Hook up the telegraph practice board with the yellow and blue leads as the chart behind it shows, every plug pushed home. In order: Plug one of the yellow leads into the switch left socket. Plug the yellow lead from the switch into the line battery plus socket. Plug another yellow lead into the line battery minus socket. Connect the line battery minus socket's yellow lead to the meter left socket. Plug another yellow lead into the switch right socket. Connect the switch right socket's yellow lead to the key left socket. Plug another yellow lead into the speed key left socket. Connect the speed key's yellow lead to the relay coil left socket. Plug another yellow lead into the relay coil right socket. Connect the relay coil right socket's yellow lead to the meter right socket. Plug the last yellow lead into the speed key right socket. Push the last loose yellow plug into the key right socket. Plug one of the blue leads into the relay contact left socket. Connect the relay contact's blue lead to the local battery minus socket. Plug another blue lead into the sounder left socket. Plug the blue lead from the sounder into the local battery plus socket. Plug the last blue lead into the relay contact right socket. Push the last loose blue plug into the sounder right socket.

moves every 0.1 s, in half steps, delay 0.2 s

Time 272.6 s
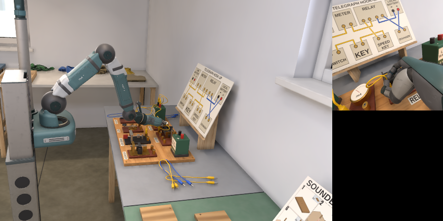C519 R505667663532553579593500462000t518535606i519557607m506543567e431561616

hold
Rm500500503
hold
hold
R496494493500500500500
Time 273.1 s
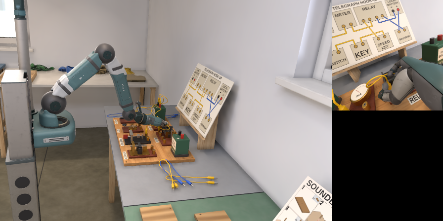C519 R504667663532553579593500462012t518528606i518566608m506543574e431561616

R490480478500502500500
R487460464500504500500
R490440453497506499500
R498434437492508498500
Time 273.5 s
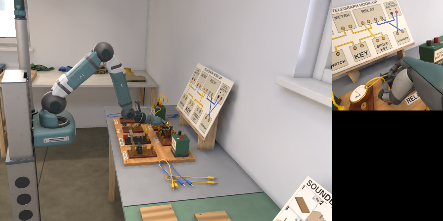C519 R503664660533553578592500461012t518528606i518566608m506544574e429559615

R509440416486510496500
R515454403477508495500
R517466402465504494500
R517474406458500493500
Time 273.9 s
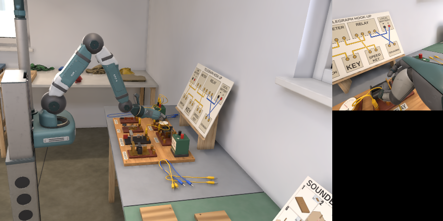C519 R504651644540558571589494455012t518528606i518566608m506544574e419548605

R516482409454496495500
R517490411453494498500
R517494411453494498500
R517498413454492500500
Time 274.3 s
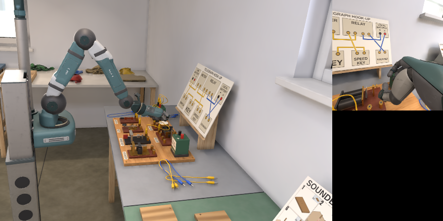C519 R507647623541576550589477461012t518528606i518566608m506544575e412543597

R518504415453490501500
R517508418452488504500
R517512418453488505500
R514516417455488504500
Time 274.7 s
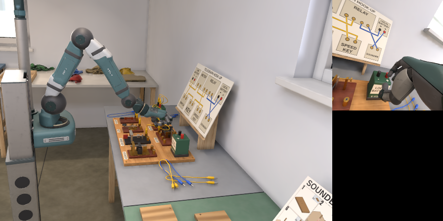C519 R511648604539589523591466478012t518528606i518566608m506544575e410542592

R516518416455486506500
R517522418455486509500
R516524416455484509500
R515530414457484510500
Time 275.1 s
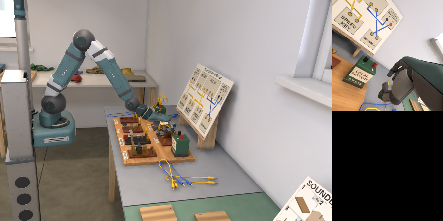C519 R514651586534594495594466500012t518528606i518566608m506544575e413543588

R515532414457484510500
R517536413458484511500
R516540409461486512500
R517544406464486513500
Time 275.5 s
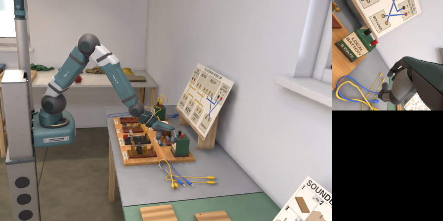C519 R518658567529590469595477521012t518528606i518566608m506544575e420547583

R516546405466486512500
R515546410472492511500
R512544418483498507500
R510536435490504503500
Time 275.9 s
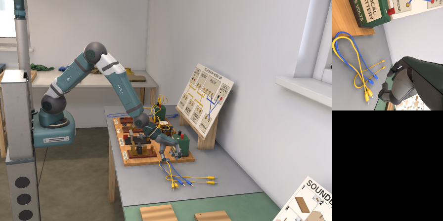C519 R521668546525582448594494535012t518528606i518566608m506544575e429554575

R506524453
R504514470500504500500
R504508482502504499500
R501506490
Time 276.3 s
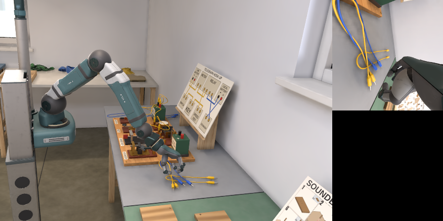C519 R524675533522579443594498533012t518528606i518566608m506544575e434561569

R499504494
R499500498500500500500
hold
R500500500
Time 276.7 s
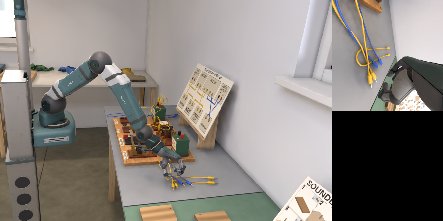C519 R524676531521579443595498532012t518528606i518566608m506544575e435563567

hold
hold
hold
hold
R501502502
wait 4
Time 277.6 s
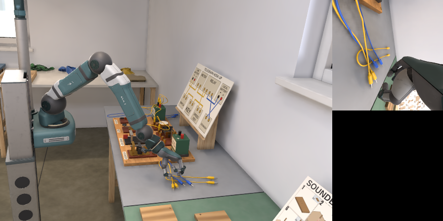C519 R524676531521579443595498532012t518528606i518566608m506544575e436563567

Rt513507503i499506503m500500502
Rt534522500i498531510m498511532
Rt544540489i503556503m497555551
Rt534552475i505561489m498599527
Rt508553468i508540483m500595492
Rt490539474i507516489
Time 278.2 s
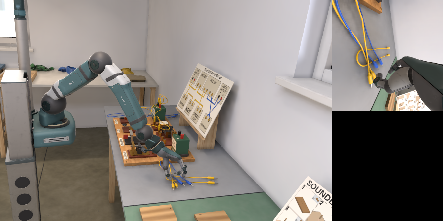C519 R524676531521579443595498532015t552548607i516599618m504558611e436563567

Rt492517488i505507493m501512491
Rt496501500i499494506m500495504
Rt497485511i492464523m499454520
Rt488472514i492429526m500411502
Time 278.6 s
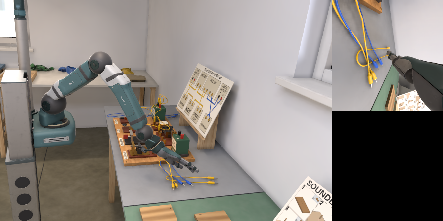C519 R524676531521579443595498532028t561602574i525639601m504650606e436563567

Rt476461508i495427514m502409464
Rt467457495i500445500m503446454
Rt477471492i501475496
Rt486483494
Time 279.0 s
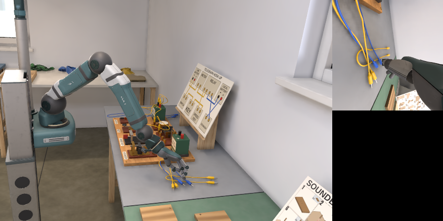C519 R524676531521579443595498532000t546575589i516574629m504559609e436563567

Rt494495498m500499494
R501500497503502501500t497499499i500499500m500500495
R501504490511510503500t499499500
R502512483519518506500t499500500
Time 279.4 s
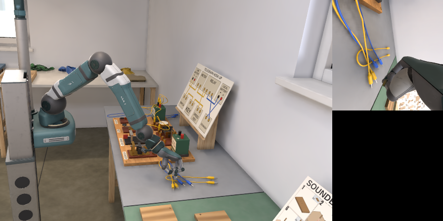C519 R524676531521579443595498532000t523545581i518548624m506543578e436563567

R502528483521520505500i499500500
R504538486518518504500
R502534492511510503500
R501524497
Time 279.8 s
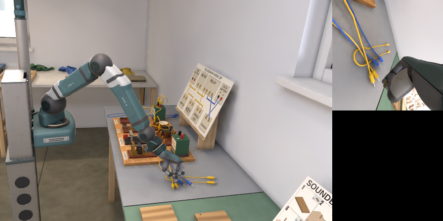C519 R524680529513586451598497521000t522544581i517548625m506543575e437566565

R500514500
R500508500
R500506500
hold
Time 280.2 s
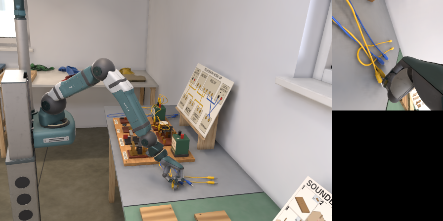C519 R524685528509589455599498517000t521544581i517548625m506543575e440569564

hold
hold
R479498500500502500500
R461498499500504500500
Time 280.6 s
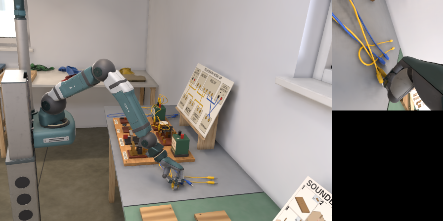C519 R524686528510589455599498517000t521544581i517548625m506543575e440570564

R453494498
R458488498500504500500
R474472498
R492456498
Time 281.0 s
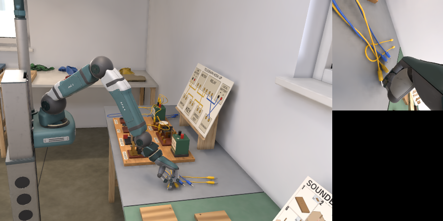C519 R518685528509589454599498515000t521544581i517548625m506543575e437566564

R499448498
R500452500
R500464500
R500478500
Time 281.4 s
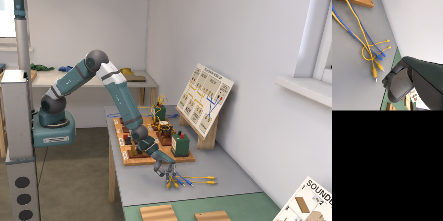C519 R514677528509589454599497514000t521544581i517548625m506543575e432560565

R500488500
R500494500
hold
hold
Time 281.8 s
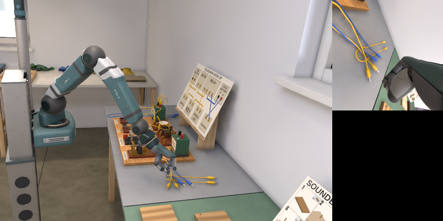C519 R514671528508589455599498514000t521544581i517548625m506543575e429557567

hold
Rt500500502i500503501
Rt499498518i498517504
Rt496481538i497537504
Rt495458539i498548499
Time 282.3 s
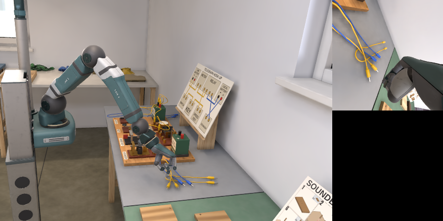C519 R514671528508589455599498514000t521544582i517550625m506543575e429557567

Rt495449522i500540495
Ri501522495
Rt499482499
Rt500492499
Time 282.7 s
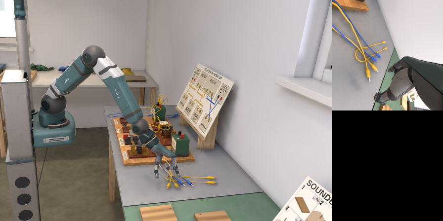C519 R514671528508589455599498514057t516500625i515601625m506543575e429557567

hold
Rt500512501i500492500
Rt500516500i500489500
Rt500514498i500489498
Rt500510493i500489489
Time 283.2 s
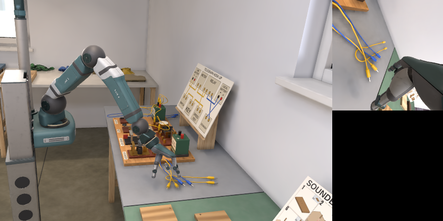C519 R514671528508589455599498514060t515495624i515597626m506543575e429557567

Rt500511486i500488483
Rt501510486i501490486
Rt501511490i501491493
Rt501510495i501490498
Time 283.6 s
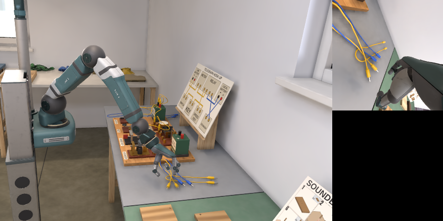C519 R514671528508589455599498514034t516513614i516579611m506543575e429557567

Ri501494500
Rt500503499i500496500
Ri500498500
hold
